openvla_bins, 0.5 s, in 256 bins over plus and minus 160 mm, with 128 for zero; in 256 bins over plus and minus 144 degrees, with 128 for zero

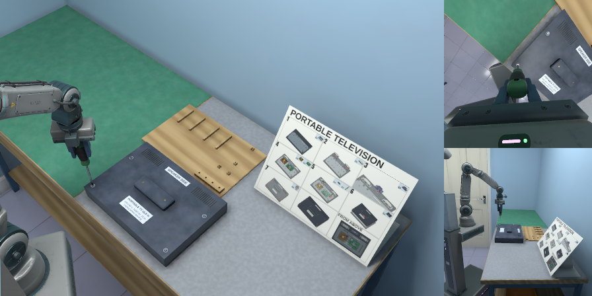R -405 14 1418, 1 64 77, 100 -8 6, 31. Base. Camera 1286, -1 -66 -75

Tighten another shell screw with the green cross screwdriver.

125 126 129 128 160 164 50 128 128 128
